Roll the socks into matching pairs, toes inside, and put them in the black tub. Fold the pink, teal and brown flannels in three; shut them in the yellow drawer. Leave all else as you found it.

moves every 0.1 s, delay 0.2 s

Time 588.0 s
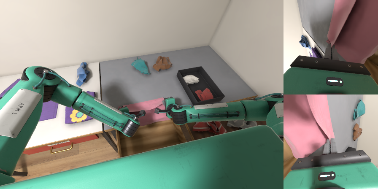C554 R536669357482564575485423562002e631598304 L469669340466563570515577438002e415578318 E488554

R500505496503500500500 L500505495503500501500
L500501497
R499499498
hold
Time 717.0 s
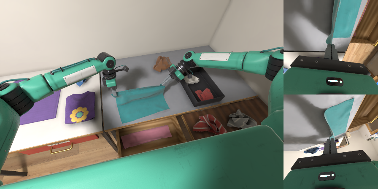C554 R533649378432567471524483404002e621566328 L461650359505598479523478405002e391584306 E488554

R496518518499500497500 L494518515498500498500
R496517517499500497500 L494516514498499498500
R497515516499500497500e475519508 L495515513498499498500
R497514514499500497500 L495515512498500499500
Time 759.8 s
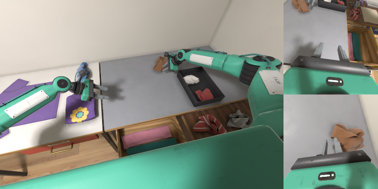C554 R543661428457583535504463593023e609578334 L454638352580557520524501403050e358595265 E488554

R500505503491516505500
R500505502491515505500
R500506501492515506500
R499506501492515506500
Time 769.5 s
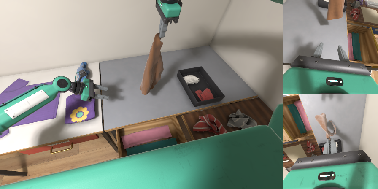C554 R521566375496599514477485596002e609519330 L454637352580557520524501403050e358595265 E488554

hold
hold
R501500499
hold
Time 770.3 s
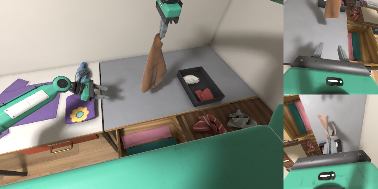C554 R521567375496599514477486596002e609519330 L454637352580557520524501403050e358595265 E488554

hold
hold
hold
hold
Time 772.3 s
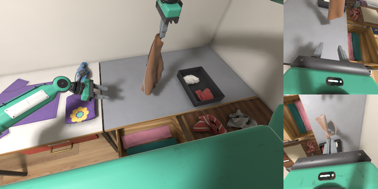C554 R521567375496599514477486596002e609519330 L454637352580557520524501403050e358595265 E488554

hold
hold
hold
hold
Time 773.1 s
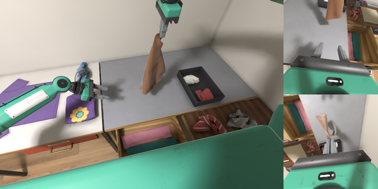C554 R521567375496599514477486596002e609519330 L454637352580557520524501403050e358595265 E488554

hold
hold
hold
hold
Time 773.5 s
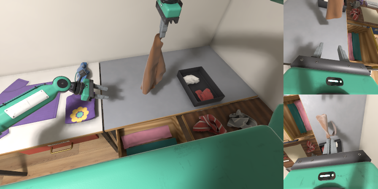C554 R521567375496599514477486596002e609519330 L454637352580557520524501403050e358595265 E488554

hold
hold
hold
hold
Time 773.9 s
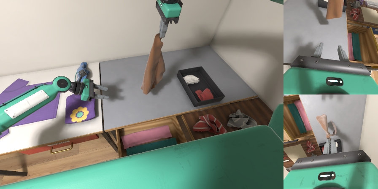C554 R521567375496599514477486596002e609519330 L454637352580557520524501403050e358595265 E488554

hold
hold
hold
hold
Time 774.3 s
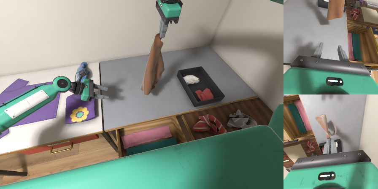C554 R521567375496599514477486596002e609519330 L454637352580557520524501403050e358595265 E488554

hold
hold
hold
hold
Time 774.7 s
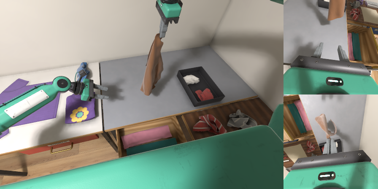C554 R521567375496599514477486596002e609519330 L454637352580557520524501403050e358595265 E488554

hold
hold
R500499498499507502500
R500499498497514504500e499499500
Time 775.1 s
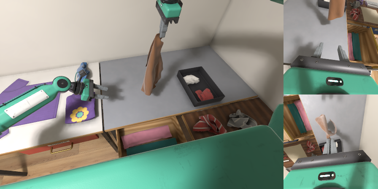C554 R521567375496599514477486596002e609519330 L454637352580557520524501403050e358595265 E488554

R501499499495517505500
R501499499495517505500
R500499498496517505500
R500499498496517506500
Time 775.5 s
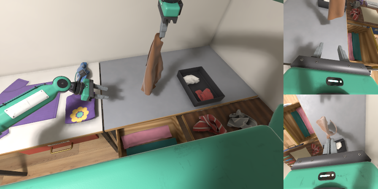C554 R521566375494599511494489599002e610519330 L454637352580557520524501403050e358595265 E488554

R500499498495517506500e503501499
R500499498495517505500
R500499499496518505500
R500500499496518505500
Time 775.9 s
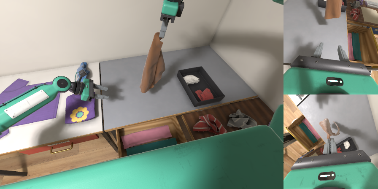C554 R521567374489599507517495598002e611520329 L454637352580557520524501403050e358595265 E488554

R500499498496517505500
R500499498495517506500
R500499498495517506500e505501497
R501499499496517505500
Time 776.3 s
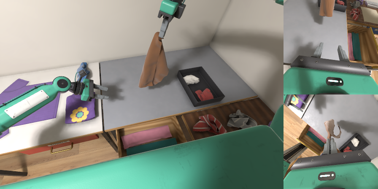C554 R521567374482598504545505589002e613521328 L454638352580557520524501403050e358595265 E488554

R500499498496517505500
R500499498495517505500
R500499498493517505500
R500499498492517505500
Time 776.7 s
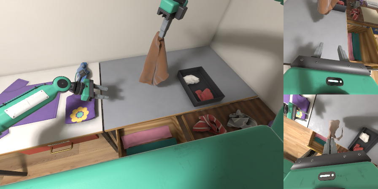C554 R521567374475597503565515574002e616521327 L454638352580557520524501403050e358595265 E488554

R500499499491517504500
R500499499490517504500e500500500
R499499498490516504500
R500498497491516505500
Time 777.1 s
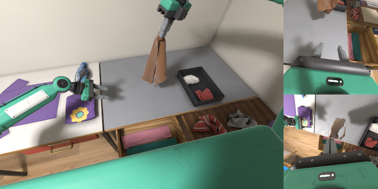C554 R521567374469595499581527553002e618523326 L454638352580557520524501403050e358595265 E488554

R500499498491517505500
R500499498490517504500
R500499498490516504500
R500498499491516504500
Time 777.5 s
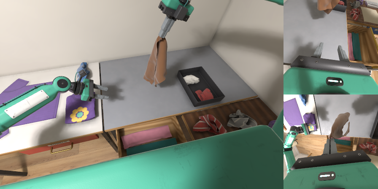C554 R521567374462592494588539527002e620523325 L454638352580557520524501403050e358595265 E488554

R499498498491517505500e504501497
R499499498490517505500
R500499498490517504500
R500499499490516504500
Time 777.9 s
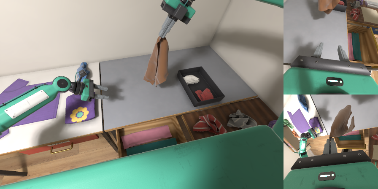C554 R520566374454588491589546498002e622525323 L454638352580557520524501403050e358595265 E488554

R500499499490515503500
R500499498489513502500
R499499498489512502500
R499499498489512502500e498498501
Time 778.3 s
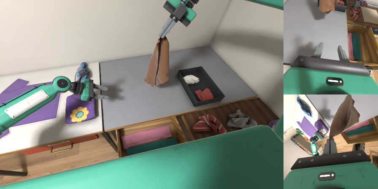C554 R520566374447584490582548470002e624526322 L454637352580557520524501403050e357595265 E488554

R500498498489512501500
R500498498489512501500
R500499498488512501500
R500499499488512502500
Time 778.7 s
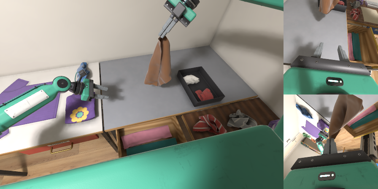C554 R520566373443581486574543448002e624525322 L454637352580557520524501403050e358595265 E488554

R500499499489512502500
R500499498489512501500
R499499498489512501500
R499499499489513501500
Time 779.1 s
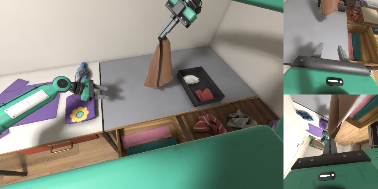C554 R520566373439577483563535431002e625526321 L454637352580557520524501403050e358595265 E488554

R500499498488513502500
R500498498488512502500e501499499
R500499499489512501500
R499499499489512501500
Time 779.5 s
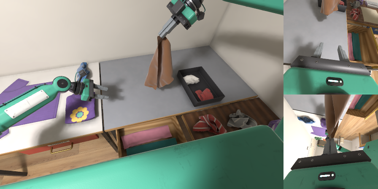C554 R520566373434573482546521414002e627527320 L454637352580557520524501403050e358595265 E488554

R499499498489512502500
R500499498489511502500
R500499498493507501500
hold
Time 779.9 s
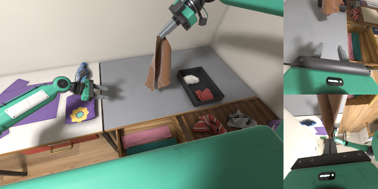C554 R520566373430569482532508406002e628527319 L454638352580557520524501403050e358595265 E488554

hold
R500499499
hold
hold
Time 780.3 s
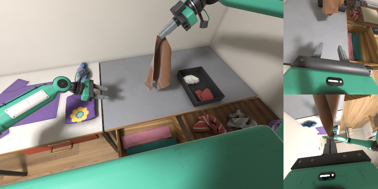C554 R520566373427567483523501403002e629528319 L454638352580557520524501403050e357595265 E488554

hold
hold
hold
hold
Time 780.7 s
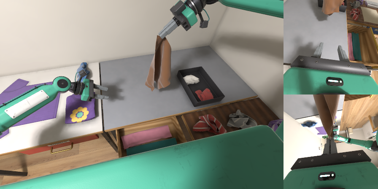C554 R520566373427567483524501403002e629528319 L454638352580557520524501403050e358595265 E488554

hold
hold
hold
hold
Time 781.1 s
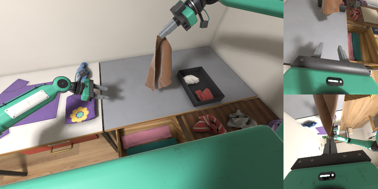C554 R520566373427567483524501403002e629528319 L454638352580557520524501403050e358595265 E488554

L512499493501493499500
L525498488502485497497e495497494
L530497485502482496500e496496496
L529497486502483496500e500501499
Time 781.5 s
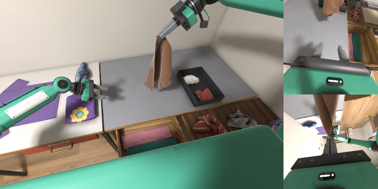C554 R520566373427567483524501403002e629528318 L455638351579557523528501404050e357595264 E488554

L528497488502484496500e508519495
L527497490502484496500e517541487
L526498492502484497500e526554483
L526498494503482497497e535559482
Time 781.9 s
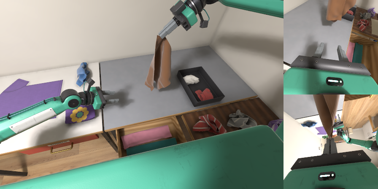C554 R520566373427567483524501403002e628528319 L468637346573552544551501414047e357597262 E488554

L527497497503481496500e544560481
L527497500503481496500e552558482
L526499503503481497500e558554483
L526499504504481498500e563549484
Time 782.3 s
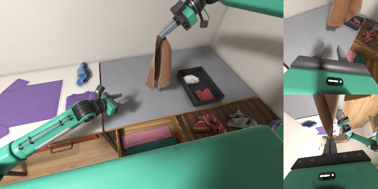C554 R520566373427567483524501403002e628528319 L480636343563546562570501429044e371621254 E488554

L526499505505481498500e567543484
L526499505505481499500
L526499506505481499497
L527499506505481499500
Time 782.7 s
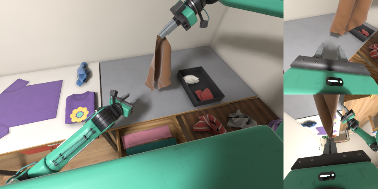C554 R520566373427567483524501403002e628528319 L491635345545540580587500451044e397642247 E488554

L527499505505482499500
L528499505505482499500
L528499505505482499496e567502491
L528498505505482499500e562497496
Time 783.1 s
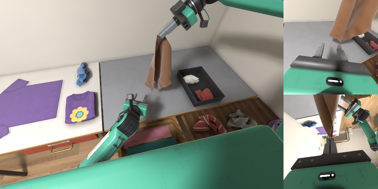C554 R519566373427567483524501403002e628528319 L503635348522534592597501477044e428652239 E488554

L521498503504486499500
L510498501
hold
L497499499500500500500
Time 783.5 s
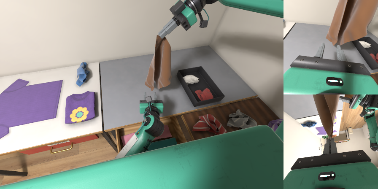C554 R519566373427567483524501403002e628528319 L513635351501528596600500499040e453652236 E488554

hold
hold
hold
L500499499
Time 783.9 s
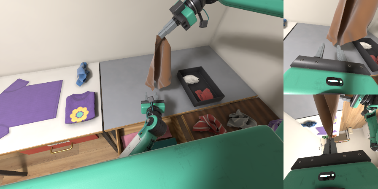C554 R519566373427567483524501403002e628528319 L514635351497527596600500503040e454652236 E488554

hold
hold
hold
hold
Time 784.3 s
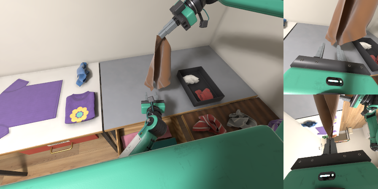C554 R519566373427567483524501403002e628528319 L514635351497527596600500503040e454652236 E488554

hold
hold
hold
hold
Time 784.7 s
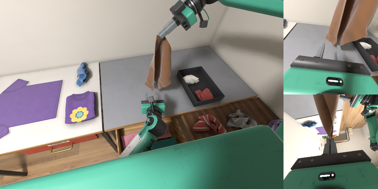C554 R519566373427567483524501403002e628528319 L514635351498527596600500503040e454652236 E488554

hold
hold
hold
hold
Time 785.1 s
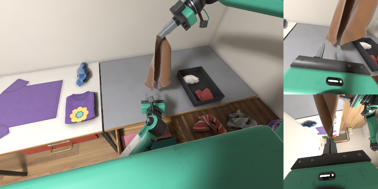C554 R519566373427567483524501403002e628528319 L514635351498527596600500503040e454652236 E488554

L505501508e499498516
L511503516e497495531
L511504519e494494535
L507504517e492494532
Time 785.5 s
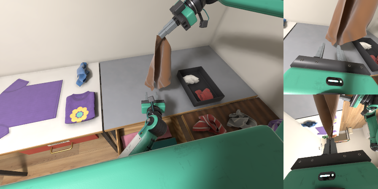C554 R519566373427567483524501403002e628528319 L515635352498527596600500503040e454651238 E488554

L502504515e494495523
L499503513e498496515
L498502513e497496514
L498502512e494495517
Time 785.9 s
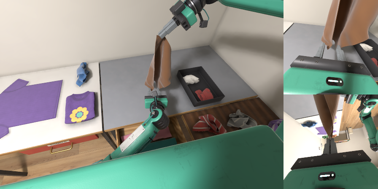C554 R519566373427567483524501403002e628528319 L519637360497527596600500503040e451649250 E488554

L498501510e493495516
L498502506e493496513
L498500502e496498509
hold
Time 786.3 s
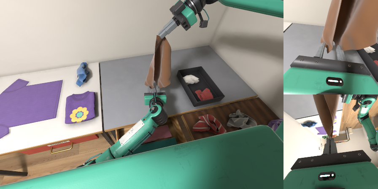C554 R519566373427567483524501403002e628528319 L518638365497527596600500503040e449647257 E488554

hold
L500498499500500500494
hold
L499499499500500500495
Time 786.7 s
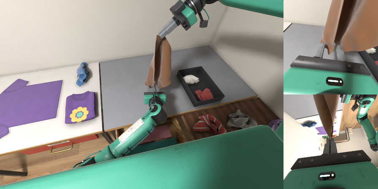C554 R519566373427567483524501403002e628528319 L518639366497528596600500503040e448647258 E488554

hold
L499499498501500500494
hold
L499499499500500500497
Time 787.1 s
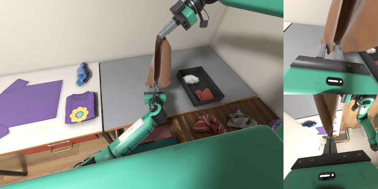C554 R519566373427567483524501403002e628528319 L518639366497528596600500503032e448647258 E488554

hold
L500499499500500500494
hold
L499499499500500500497
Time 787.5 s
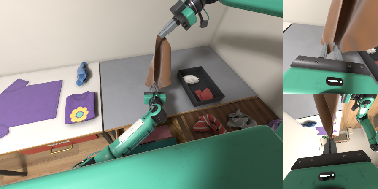C554 R519566373427567483524501403002e628528319 L518639366497527596600500503023e448647258 E488554

L499499499500500499495
hold
hold
L499498499500500500496
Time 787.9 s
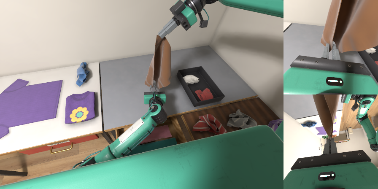C554 R519566373427567483524501403002e628528319 L518639367497527596600500503012e448647258 E488554

hold
L499499499500500500497
hold
hold
